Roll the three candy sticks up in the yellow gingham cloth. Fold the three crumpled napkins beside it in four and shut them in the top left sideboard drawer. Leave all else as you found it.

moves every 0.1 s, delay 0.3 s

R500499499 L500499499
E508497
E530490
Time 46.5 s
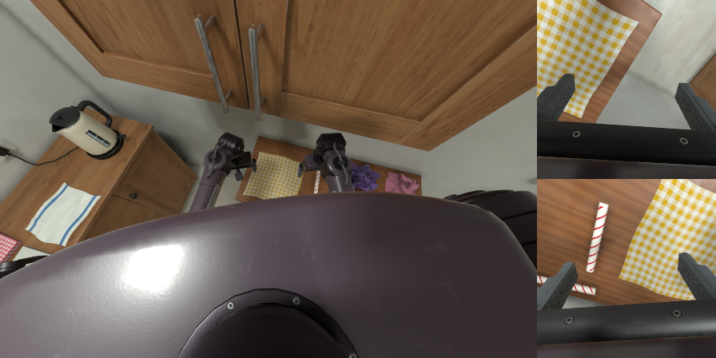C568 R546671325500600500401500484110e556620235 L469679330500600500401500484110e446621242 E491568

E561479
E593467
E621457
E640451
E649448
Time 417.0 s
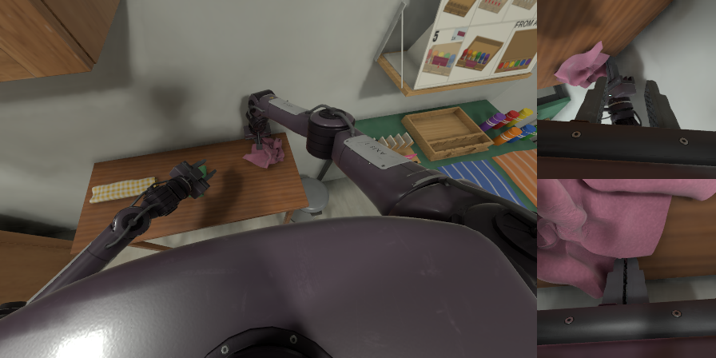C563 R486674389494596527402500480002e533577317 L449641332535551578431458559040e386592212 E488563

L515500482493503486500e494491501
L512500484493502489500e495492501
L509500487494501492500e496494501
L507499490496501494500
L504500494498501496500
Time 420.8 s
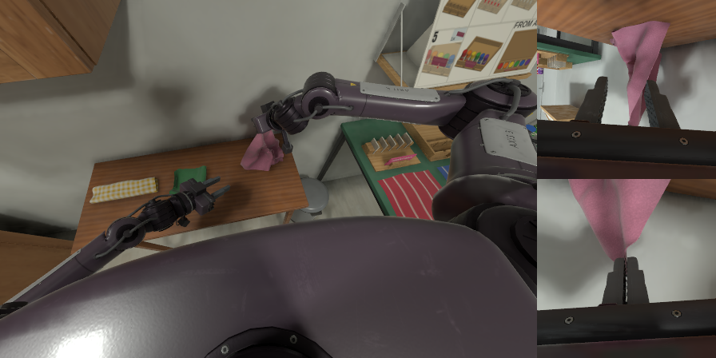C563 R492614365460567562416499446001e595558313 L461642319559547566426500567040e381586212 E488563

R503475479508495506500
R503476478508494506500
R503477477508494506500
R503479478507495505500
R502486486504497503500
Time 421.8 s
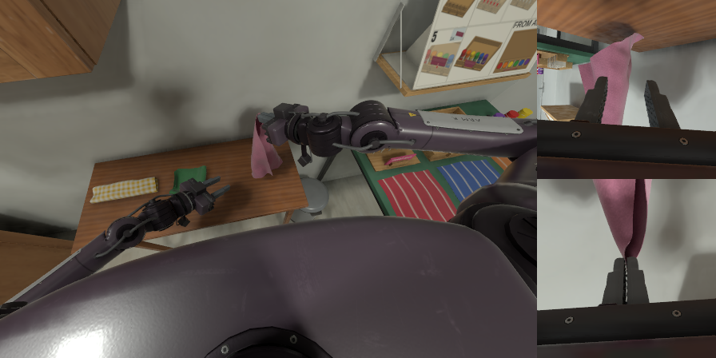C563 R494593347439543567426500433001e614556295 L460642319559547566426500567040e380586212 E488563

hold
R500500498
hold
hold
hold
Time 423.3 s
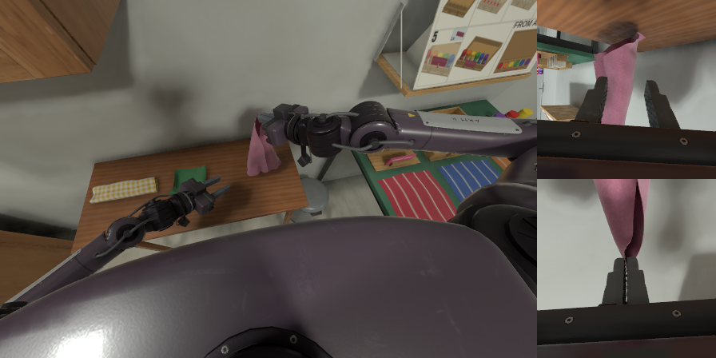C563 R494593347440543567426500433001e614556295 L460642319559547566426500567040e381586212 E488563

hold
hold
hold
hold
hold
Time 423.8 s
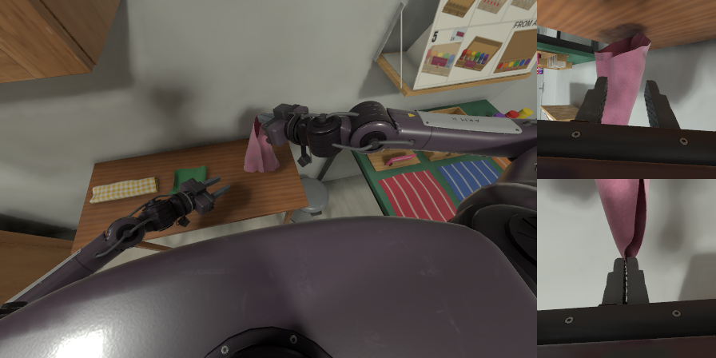C563 R494593347440543567426500433001e614556295 L460642319559547566426500567040e381586212 E488563

hold
hold
hold
hold
hold
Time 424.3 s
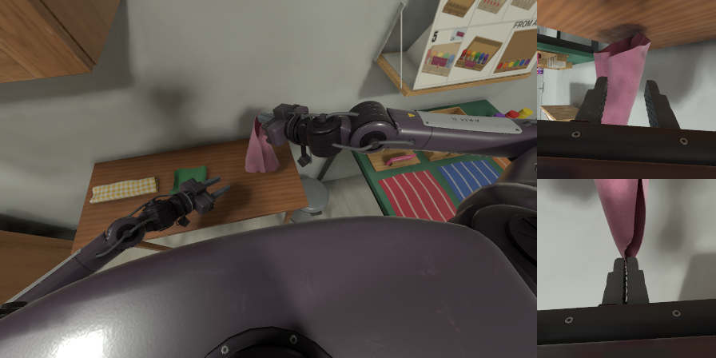C563 R494593347440543567426500433001e614556295 L460642319559547566426500567040e381586212 E488563

hold
hold
hold
hold
hold
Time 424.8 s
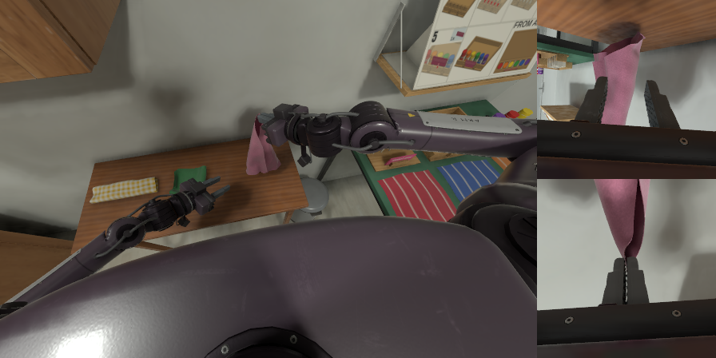C563 R494593347440543567426500433001e614556295 L460642319559547566426500567040e381586212 E488563

hold
hold
hold
hold
hold
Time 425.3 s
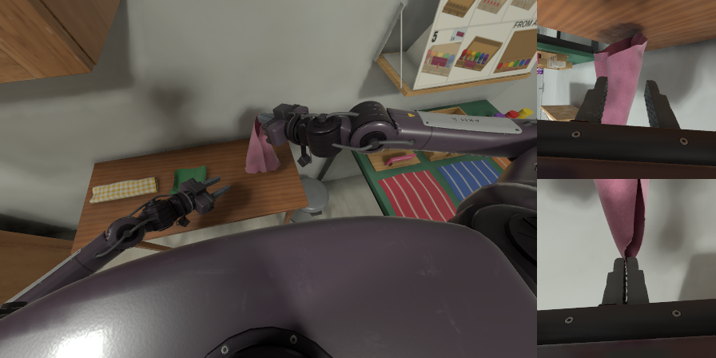C563 R494593347440543567426500433001e614556295 L460642319559547566426500567040e381586212 E488563

hold
hold
hold
hold
hold
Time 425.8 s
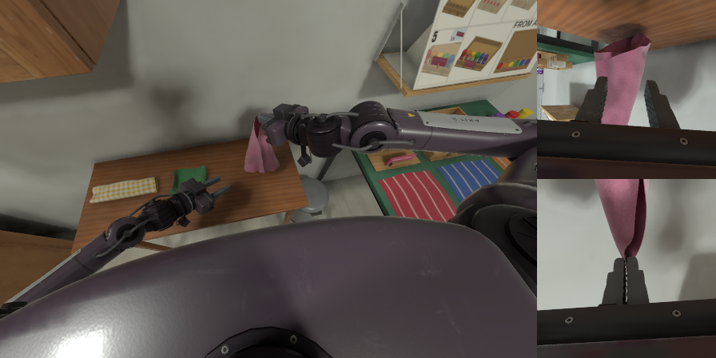C563 R494593347440543567426500433001e614556295 L460642319559547566426500567040e381586212 E488563

hold
hold
hold
hold
hold
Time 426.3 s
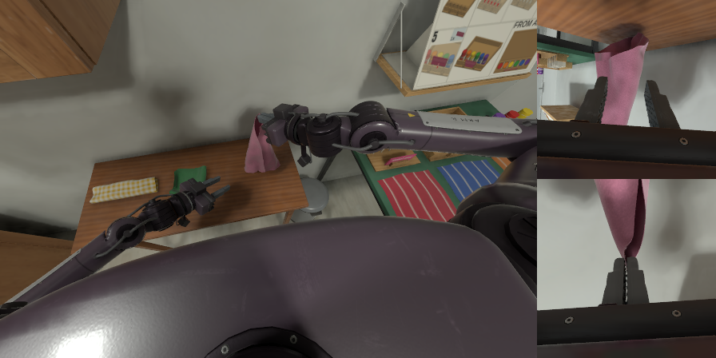C563 R494593347440543567426500433001e614556295 L460642319559547566426500567040e381586212 E488563

hold
hold
hold
hold
R499498499501501500500 L506500499500493500500
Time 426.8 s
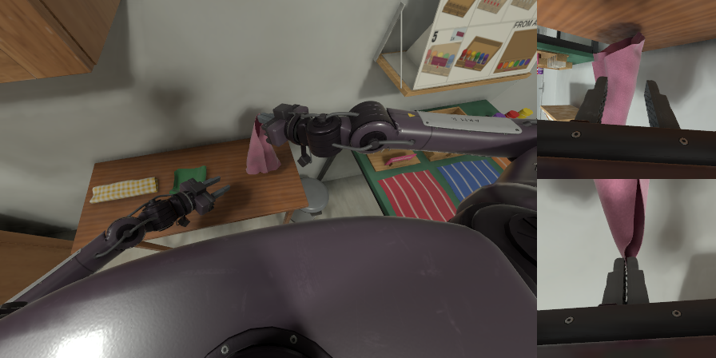C563 R494593347440543567426500433001e614556295 L460642319559547566426500567040e381586212 E488563

R497497499 L511500498500486500500
R496496499500502501500e493497509 L512499498501484500500
R495496499500503501500 L511499498501484500500
R493498500500503500500 L511500499501483500500
R491497500500504499500 L510500500501483500500
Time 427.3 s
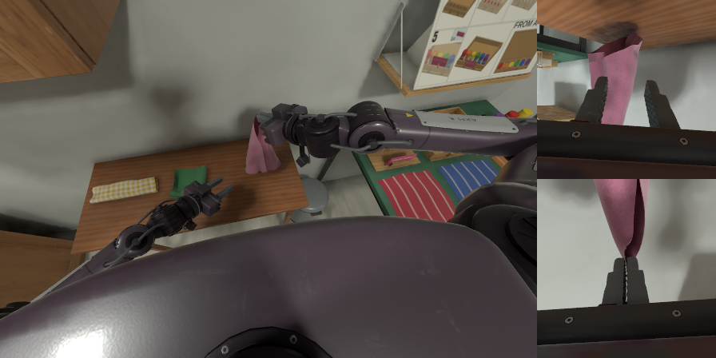C563 R493593347440543568425500434001e614556295 L463642318550547573418500557040e383589210 E488563

R490498500500505499500 L509500500500484500500
R488498499500505500500 L508499500500484500500
R486497499500504500500 L508499500501483500500
R486498499500504500500 L508500500501483500500
R485498499500505500500 L508501501500485500500
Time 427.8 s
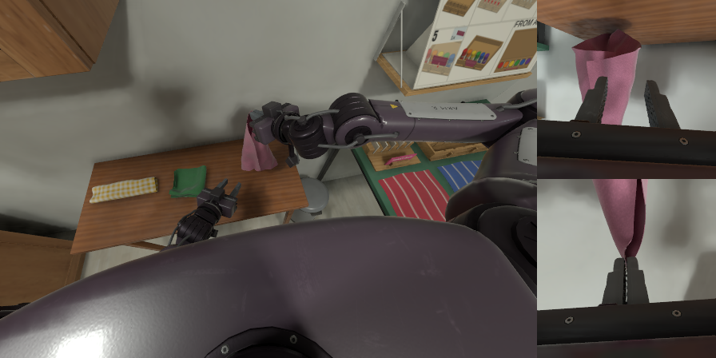C563 R488591347446543572420500440001e607555304 L469642319525546585404500529040e399602202 E488563

R485498499500505500500 L508500502500486500500
R486498499500505500500 L507500502500487500500
R487499499500505499500 L507500502500487500500
R488498499500505499500 L507500502500487500500
R491498499500504500500 L507500502500487500500
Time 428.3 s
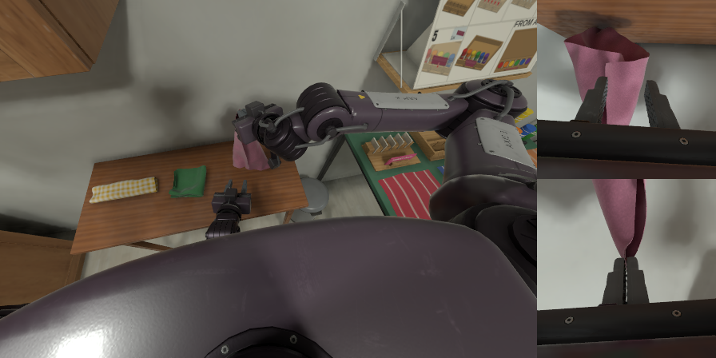C563 R479590347453543577415499448001e589561316 L473642320498546589400500498040e428616199 E488563

R493498499500504500500 L506500502501487500500
R494498499501503500500e479521500 L506499503500487500500
R494498499501502500500e483524494 L505499504500488500500
R497499499500503500500e483529492 L505500504500489500500
Re488520494 L503500502500493500500
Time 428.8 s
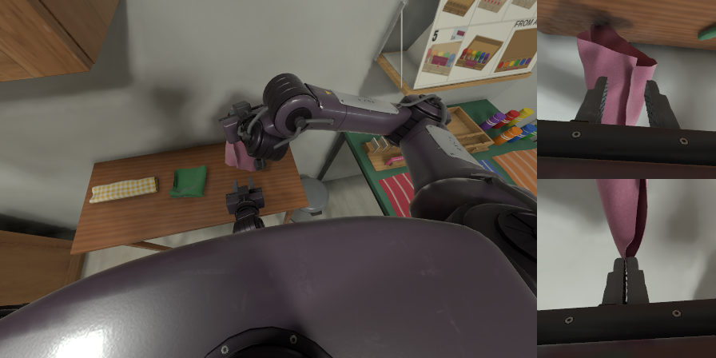C563 R474589347458543580411500454001e573573319 L477642322476546586404500473040e450618203 E488563

R499499498 L501499499500497500500
hold
hold
hold
hold
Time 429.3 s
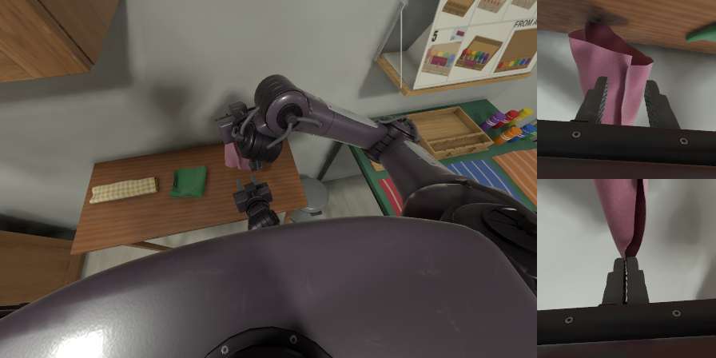C563 R473590347460543581410499456001e567582316 L478642323467546583407500463040e459618206 E488563

R499498498e501502499 L499500499
R498498498e499507497 L498500499
Re499505498
hold
hold
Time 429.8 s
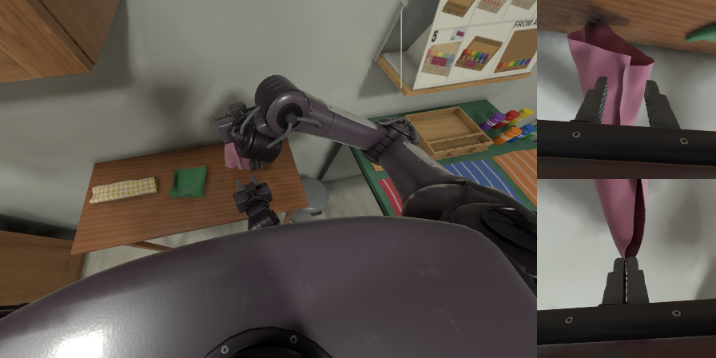C563 R473590348460543581410499456001e567584315 L478643323467546583407500463040e459618206 E488563

hold
hold
hold
L493502511500500500495
L486505522
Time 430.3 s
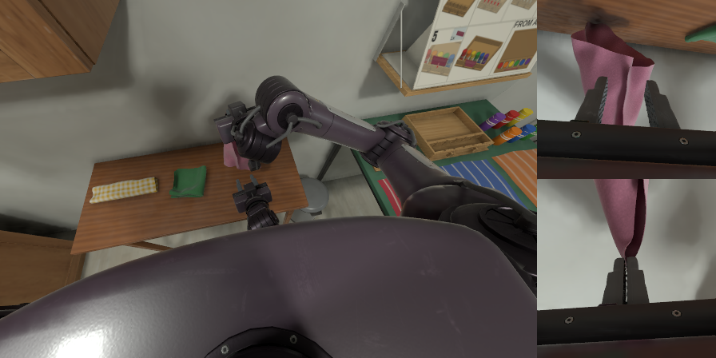C563 R473590347460543581410499456001e567584315 L478643323467546583407500463040e459618206 E488563

L485506524
L488506520e494505516
L491505516
L493504513500500500495
L494505511
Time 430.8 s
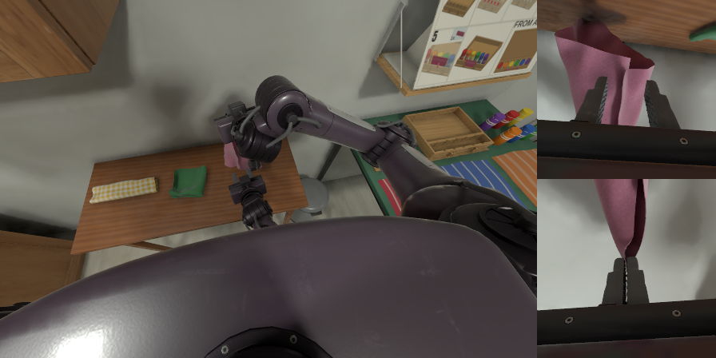C563 R473590347460543581410499456001e567584315 L473645333467546582407500463035e457620212 E488563

L496505510501500500495
L496504507
L497503505
L499502502
hold
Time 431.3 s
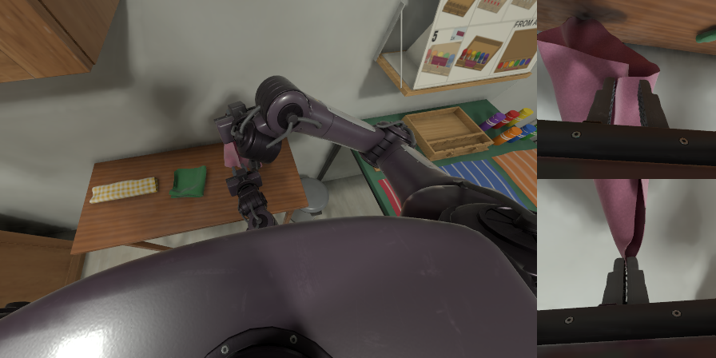C563 R473590347460543581410499456001e567585315 L470648339466545583407500462025e456621217 E488563

hold
hold
hold
hold
hold
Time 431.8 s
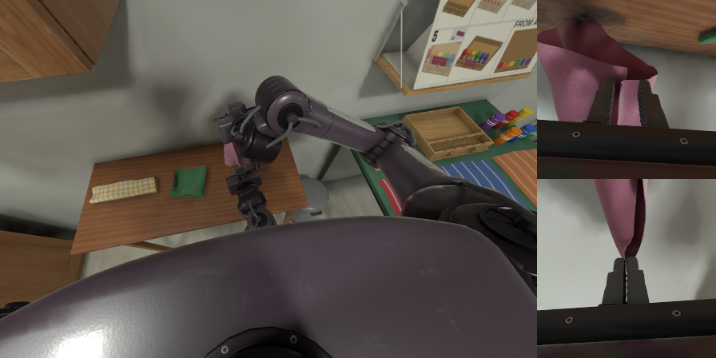C563 R473590347460543581410499456001e567585315 L469649340467545583407500463025e456621218 E488563

hold
hold
hold
hold
hold
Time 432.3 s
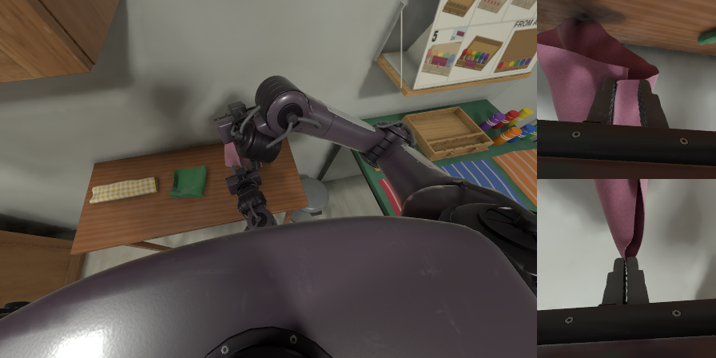C563 R473590347460543581410499456001e567585315 L469649340467545583407500463025e456621218 E488563

hold
hold
hold
hold
hold
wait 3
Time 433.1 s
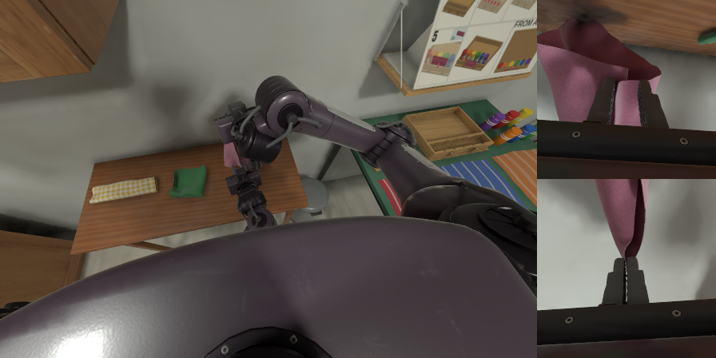C563 R473590347460543581410499456001e567585315 L469649340467545583407500463025e456621218 E488563

L501499500500500500495
L502499500
L502500500
L502500499
hold
L500499499500500500495
L499499499
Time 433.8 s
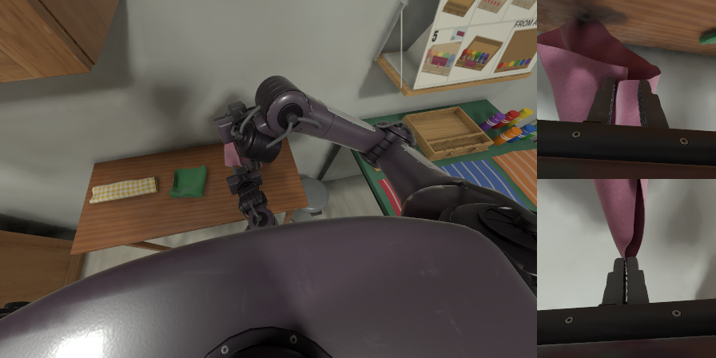C563 R473590347460543581410499456001e567585315 L470649340466545583407500462025e457621218 E488563

L499499499500500500495
hold
L500500499500500500497
hold
L500499499500500500497
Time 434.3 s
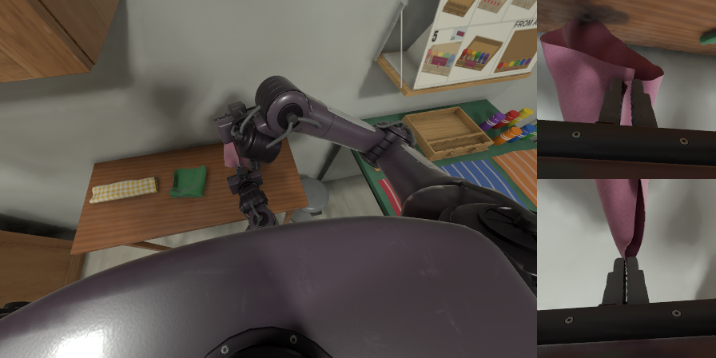C563 R473590347460543581410499456001e567585315 L470649340466545583407500463010e457621218 E488563

hold
hold
hold
hold
L499499499500500500505
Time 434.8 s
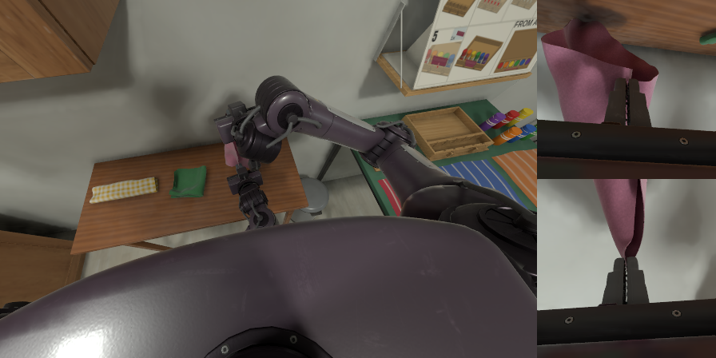C563 R473590347460543581410499456001e567585315 L470649340466546582407500462002e457621218 E488563

hold
hold
hold
L500500499
hold
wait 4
